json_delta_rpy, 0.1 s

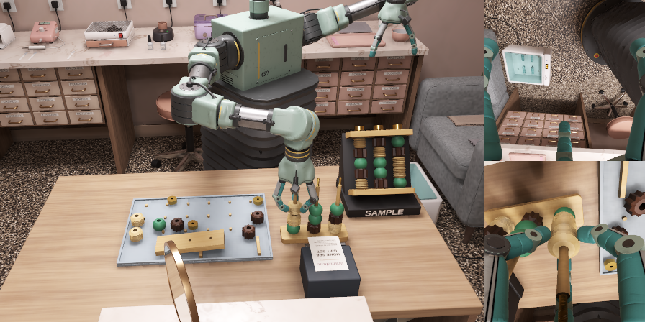R 550 -324 111, 0 0 -100, -97 -24 0, 34, tips 0 -26 146, 22 12 146, -21 12 146. L 351 286 339, 0 0 -100, 0 -100 0, 142, tips 0 82 147, 71 -41 147, -71 -41 147. Base. Camera 1208 -1007 859, -66 52 -54, 62 78 -2

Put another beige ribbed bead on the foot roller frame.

{"right": {"position": {"x": 0.2, "y": -0.1, "z": 13.8}, "grip": 0.30, "thumb": {"thumb_x": 0.0, "thumb_y": -1.8, "thumb_z": 0.0}, "index": {"index_x": 2.5, "index_y": 1.3, "index_z": -0.1}, "middle": {"middle_x": -2.5, "middle_y": 1.3, "middle_z": 0.0}}}
